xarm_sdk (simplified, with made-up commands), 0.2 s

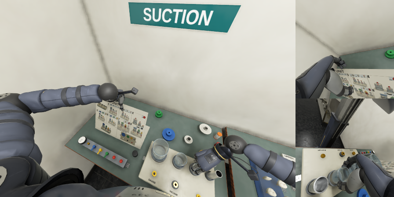R 270 -236 916, 1 1 -100, -54 84 0, 41, tips 15 17 124, 24 73 125, 7 73 126, -10 43 55, -22 42 50. L 480 240 1082, 0 0 -100, -94 -34 0, 64, tips 15 -7 125, 24 -86 125, 6 -86 125, -10 -41 66, -21 -39 60. Base. Camera 129 15 1540, 67 13 -73, 19 -98 0
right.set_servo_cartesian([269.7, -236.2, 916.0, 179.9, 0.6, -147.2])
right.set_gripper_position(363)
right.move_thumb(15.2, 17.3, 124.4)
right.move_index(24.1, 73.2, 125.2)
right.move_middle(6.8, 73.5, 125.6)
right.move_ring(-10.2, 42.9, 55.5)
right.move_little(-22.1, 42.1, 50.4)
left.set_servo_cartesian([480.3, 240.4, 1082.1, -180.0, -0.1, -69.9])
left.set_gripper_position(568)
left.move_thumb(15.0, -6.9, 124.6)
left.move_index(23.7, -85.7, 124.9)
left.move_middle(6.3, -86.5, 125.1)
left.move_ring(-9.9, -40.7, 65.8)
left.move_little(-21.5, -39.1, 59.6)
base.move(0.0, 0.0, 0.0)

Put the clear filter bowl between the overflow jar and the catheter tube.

right.set_servo_cartesian([270.1, -236.2, 910.9, 180.2, 1.5, -147.2])
right.set_gripper_position(229)
right.move_thumb(16.0, 35.5, 121.3)
right.move_index(22.9, 64.9, 123.8)
right.move_middle(6.6, 64.3, 123.3)
right.move_ring(-10.3, 43.1, 55.1)
right.move_little(-21.4, 41.2, 50.9)
left.set_servo_cartesian([480.3, 240.6, 1082.1, -180.0, -0.1, -69.9])
left.set_gripper_position(565)
left.move_thumb(15.0, -6.9, 124.2)
left.move_index(23.7, -85.9, 124.9)
left.move_middle(6.3, -86.7, 125.1)
left.move_ring(-9.9, -40.7, 65.5)
left.move_little(-20.9, -39.1, 59.1)
